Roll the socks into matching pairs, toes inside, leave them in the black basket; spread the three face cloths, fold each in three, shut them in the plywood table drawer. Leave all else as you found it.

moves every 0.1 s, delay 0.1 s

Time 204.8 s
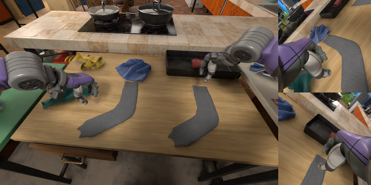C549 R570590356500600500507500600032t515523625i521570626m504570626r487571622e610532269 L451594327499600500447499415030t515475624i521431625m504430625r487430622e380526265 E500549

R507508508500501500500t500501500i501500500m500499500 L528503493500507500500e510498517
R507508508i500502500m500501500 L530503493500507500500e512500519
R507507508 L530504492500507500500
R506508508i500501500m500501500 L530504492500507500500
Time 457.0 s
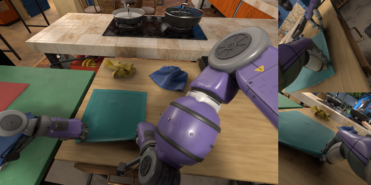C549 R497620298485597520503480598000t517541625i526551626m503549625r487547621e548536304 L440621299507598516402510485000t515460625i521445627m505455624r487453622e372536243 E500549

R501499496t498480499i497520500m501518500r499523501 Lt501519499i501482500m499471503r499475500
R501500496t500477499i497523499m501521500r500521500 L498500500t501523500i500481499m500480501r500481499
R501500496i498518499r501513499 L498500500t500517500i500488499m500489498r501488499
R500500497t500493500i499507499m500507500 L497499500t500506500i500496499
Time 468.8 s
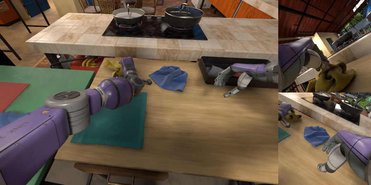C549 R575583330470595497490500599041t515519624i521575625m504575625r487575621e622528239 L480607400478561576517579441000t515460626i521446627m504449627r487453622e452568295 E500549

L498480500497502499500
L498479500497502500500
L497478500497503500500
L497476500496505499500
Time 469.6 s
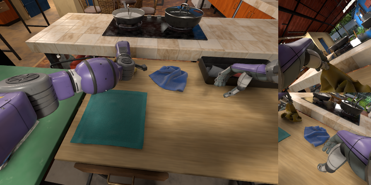C549 R575584330470595497490500599041t515519624i521575625m504575625r487575621e622528239 L478587400487569571510572431000t515460626i521446627m504449627r487453622e433556299 E500549

L495470498495508499500e477479500
L496472498496508500500
L497481499497505500500
hold
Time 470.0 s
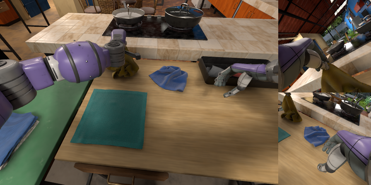C549 R575583330470595497490500599041t515519624i521575625m504575625r487575621e622528239 L476575399496574567502568426000t515460626i521446627m504449627r487453622e423548299 E500549

hold
hold
hold
hold
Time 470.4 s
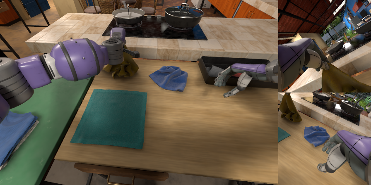C549 R575584330470595497490500599041t515519624i521575625m504575625r487575621e622528239 L476574399496574567502567426000t515460626i521446627m504449627r487453622e422546298 E500549

hold
hold
hold
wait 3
L498487499498504500500
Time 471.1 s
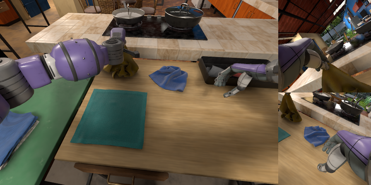C549 R575584330470595497490500599041t515519624i521575625m504575625r487575621e622528239 L476575399496574567502567426000t515460626i521446627m504449627r487453622e422546298 E500549

L496473498496507499500
L495467497495509499500
L496470496495509500500e483472496
L496470496495510500500
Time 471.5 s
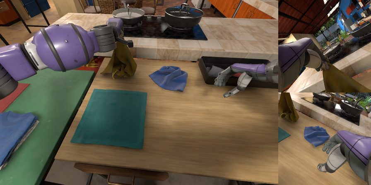C549 R575583330470595497490500599041t515519624i521575625m504575625r487575621e622528239 L475564397504578562494562422000t515460626i521446627m504449627r487453622e417540298 E500549

L496469495495510501500
L496467493496511501500
L497469492496511502500
L497469491496511502500
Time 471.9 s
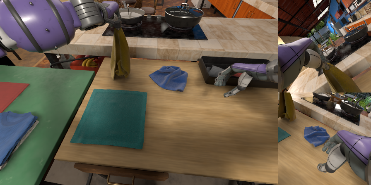C549 R575583330470595497490500599041t515519624i521575625m504575625r487575621e622528239 L473550395512582556481557420000t515460626i521446627m504449627r487453622e410528295 E500549

L496468490495511501500
L497469489495511501500e493470491
L497472488495511502500e494475492
Re500499500 L498474487495511502500e495482493
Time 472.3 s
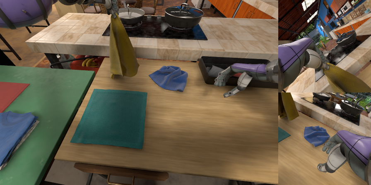C549 R575584330470595497490500599041t515519624i521575625m504575625r487575621e622528239 L472537390518586548466551421000t515460626i521446627m504449627r487453622e407517292 E500549

L498478487495511501500e496489494
L498479487496511501500e497492496
L499482486496511501500e497495496
L500485485496511502500
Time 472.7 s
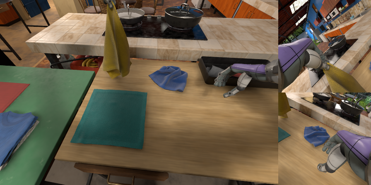C549 R575584330470595497490500599041t515519624i521575625m504575625r487575621e622528239 L472528384523589539453546425000t515459626i521446627m504449627r487453622e405511289 E500549

L501487485497512503500
L500489485498511503500
L500490484498511502500
L500490483498510502500
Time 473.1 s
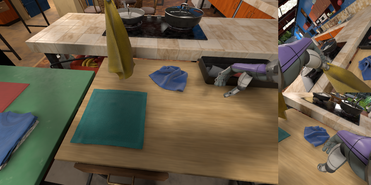C549 R575583330470595497490500599041t515519624i521575625m504575625r487575621e622528239 L472522377526591532439541432000t515459626i521446627m504449627r487453622e404510288 E500549

L500491483498510503500
L500491482498510503500
L500492482497510502500
L500493481497510502500
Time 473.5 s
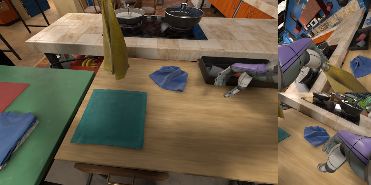C549 R575583330470595497490500599041t515519624i521575625m504575625r487575621e622528239 L472518369526593525428536441000t515459626i521446627m504449627r487453622e403510287 E500549

L500493482498509503500
L500494482498509503500
L500495482498509502500e498495497
L500496483498508502500
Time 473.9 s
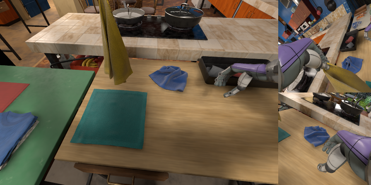C549 R575583330470595497490500599041t515519624i521575625m504575625r487575621e622528239 L472515360526595518419532451000t515459626i521446627m504449627r487453622e402509287 E500549

L500496483498508502500
L500497483498507502500
L500498484499507502500
L500498484499507501500
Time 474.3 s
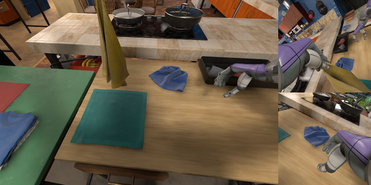C549 R575584330470595497490500599041t515519624i521575625m504575625r487575621e622528239 L472514353525596513413528460000t515459626i521446627m504449627r487453622e401508285 E500549

L500499485498506501500
L500499486498506502500
L501499489499505501500
L501499493
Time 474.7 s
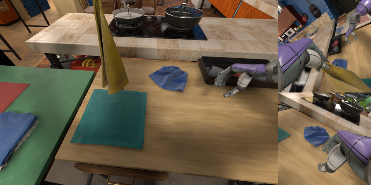C549 R575584330470595497490500599041t515519624i521575625m504575625r487575621e622528239 L472514346524597509409526468000t515459626i521446627m504449627r487453622e400508285 E500549

hold
hold
hold
hold
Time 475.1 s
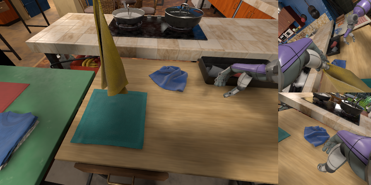C549 R575584330470595497490500599041t515519624i521575625m504575625r487575621e622528239 L472513345524597509408526469000t515459626i521446627m504449627r487453622e399509284 E500549

hold
hold
hold
hold
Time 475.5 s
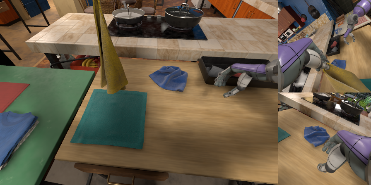C549 R575584330470595497490500599041t515519624i521575625m504575625r487575621e622528239 L472513345524597509408526469000t515459626i521446627m504449627r487453622e399509284 E500549

hold
hold
hold
hold
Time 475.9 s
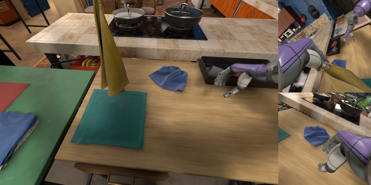C549 R575584330470595497490500599041t515519624i521575625m504575625r487575621e622528239 L472513345524597509408526469000t515459626i521446627m504449627r487453622e400509284 E500549

hold
hold
hold
hold
